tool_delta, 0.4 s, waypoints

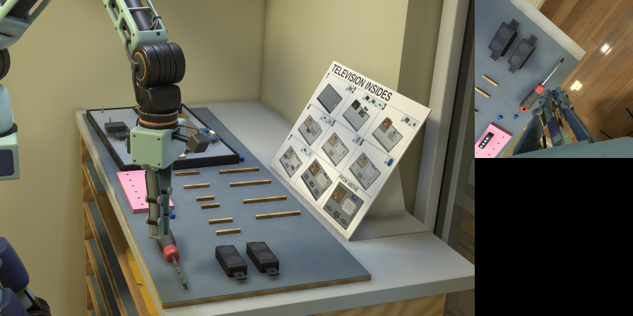R -111 543 1111, 1 100 -1, -31 -1 -95, 12. Base. Camera 644, 1 35 94, 100 -4 0

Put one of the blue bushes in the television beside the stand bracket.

R423375491501498475495 B500500500
